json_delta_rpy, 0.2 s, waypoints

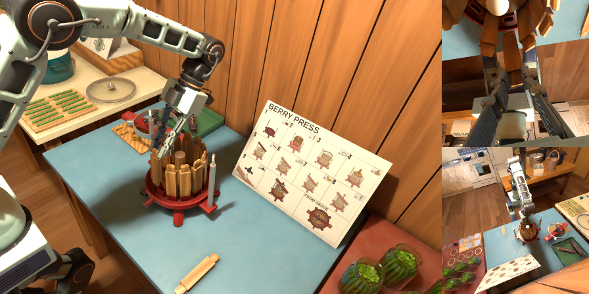R 421 -81 260, -53 5 -85, 6 -99 -10, 22. Base. Camera 79 -570 787, 58 48 -66, 68 -73 7

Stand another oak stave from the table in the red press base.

{"arm": {"position": {"x": 14.4, "y": 7.4, "z": -12.0}, "rotation": {"roll": -4.7, "pitch": 0.6, "yaw": -3.0}, "grip": 0.07}}
